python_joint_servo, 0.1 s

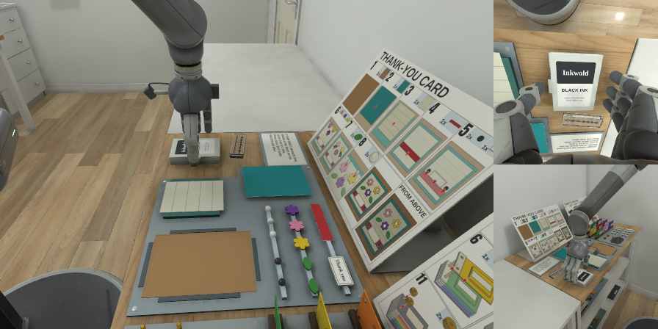R joints 12 24 12 115 -13 46 -81, 551 5 39, 3 7 -100, 36 93 8, 116, tips 0 -70 176, 30 69 178, 0 69 178, -30 69 178. Torso joints 685. Base. Camera 373 -653 436, 36 73 -57, 90 -43 2
arm.servo_j([0.204, 0.426, 0.206, 2.002, -0.232, 0.807, -1.408])
arm.gripper.move(0.116)
arm.move_thumb(0.000, -0.070, 0.176)
arm.move_index(0.030, 0.069, 0.178)
arm.move_middle(0.000, 0.069, 0.178)
arm.move_ring(-0.030, 0.069, 0.178)
torso.move(0.685)
base.move(0.000, 0.000, 0.000)

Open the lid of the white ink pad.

arm.servo_j([0.203, 0.445, 0.203, 2.005, -0.229, 0.782, -1.400])
arm.move_thumb(0.000, -0.071, 0.176)
